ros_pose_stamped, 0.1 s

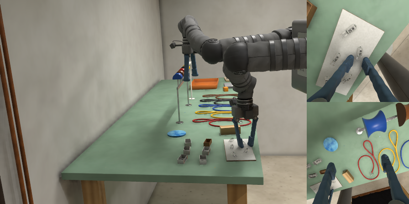R 455 -517 252, 0 0 -100, -44 -90 0, 124. L 300 -131 19, 0 0 -100, -99 -10 0, 24. Camera 713 1288 562, -3 -97 -23, -100 5 -8
right_pose: {position: {x: 0.4551, y: -0.5174, z: 0.2517}, orientation: {x: 0.974, y: -0.227, z: 0.001, w: 0.001}}
right_gripper: {position: 0.1240}
left_pose: {position: {x: 0.2998, y: -0.1314, z: 0.0194}, orientation: {x: -0.743, y: 0.670, z: -0.001, w: 0.001}}
left_gripper: {position: 0.0237}

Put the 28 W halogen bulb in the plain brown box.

right_pose: {position: {x: 0.4551, y: -0.5175, z: 0.2517}, orientation: {x: 0.974, y: -0.227, z: 0.001, w: 0.001}}
left_pose: {position: {x: 0.2998, y: -0.1314, z: 0.0185}, orientation: {x: -0.743, y: 0.670, z: -0.001, w: 0.001}}
left_gripper: {position: 0.0087}
